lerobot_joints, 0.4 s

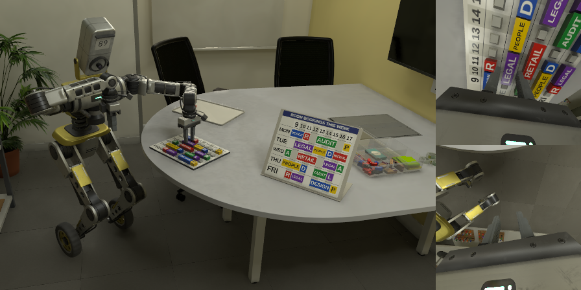R joints 115 36 -86 117 -64 96 8, 329 -98 172, 0 0 -100, 97 -25 0, 35. L joints 78 51 -70 99 -96 101 46, 459 249 44, 0 0 -100, 0 -100 0, 33. Torso joints 229. Base. Camera 1747 -1022 896, -59 68 -44, 74 67 4
{"right_j1.pos": 114.7, "right_j2.pos": 35.7, "right_j3.pos": -86.3, "right_j4.pos": 117.2, "right_j5.pos": -63.8, "right_j6.pos": 96.4, "right_j7.pos": 7.9, "right_grip.pos": 32, "left_j1.pos": 78.1, "left_j2.pos": 50.8, "left_j3.pos": -70.4, "left_j4.pos": 99.2, "left_j5.pos": -95.8, "left_j6.pos": 101.2, "left_j7.pos": 46.3, "left_grip.pos": 30, "t1.pos": 228.8, "forward.pos": 0.0, "left.pos": 0.0, "turn_left.pos": 0.0}

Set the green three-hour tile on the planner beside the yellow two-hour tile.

{"right_j1.pos": 114.7, "right_j2.pos": 35.7, "right_j3.pos": -86.3, "right_j4.pos": 117.2, "right_j5.pos": -63.8, "right_j6.pos": 96.4, "right_j7.pos": 7.9, "right_grip.pos": 32, "left_j1.pos": 79.3, "left_j2.pos": 65.2, "left_j3.pos": -65.7, "left_j4.pos": 110.5, "left_j5.pos": -89.2, "left_j6.pos": 105.0, "left_j7.pos": 45.7, "left_grip.pos": 30, "t1.pos": 228.8, "forward.pos": 0.0, "left.pos": 0.0, "turn_left.pos": 0.0}
